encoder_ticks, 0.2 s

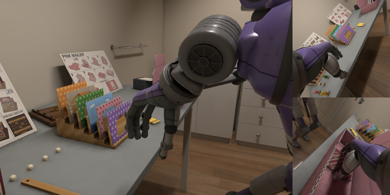R joints 100 76 -88 83 127 -66 -103, 456 -374 816, 14 1 -99, -5 100 0, 87, tips 15 -4 124, 21 100 125, 4 96 125, -12 97 121. L joints 126 127 -94 133 109 -53 -38, 303 387 952, 14 0 -99, -81 58 -12, 58, tips 15 -11 125, 21 -83 125, 4 -83 125, -12 -84 122. Torso joints 379. Base. Camera 172 740 1146, 36 -89 -27, -93 -38 0
3184,2909,1042,2993,3498,1299,879,87,15,-4,124,21,100,125,4,96,125,-12,97,121,3478,3497,979,3559,3286,1443,1616,58,15,-11,125,21,-83,125,4,-83,125,-12,-84,122,379,0,0,2048

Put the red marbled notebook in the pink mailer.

3193,2915,1047,3003,3492,1289,892,85,15,-4,124,21,97,125,4,97,125,-12,97,121,3478,3497,979,3559,3286,1443,1615,57,15,-10,125,21,-82,125,4,-84,125,-12,-84,122,379,0,0,2048
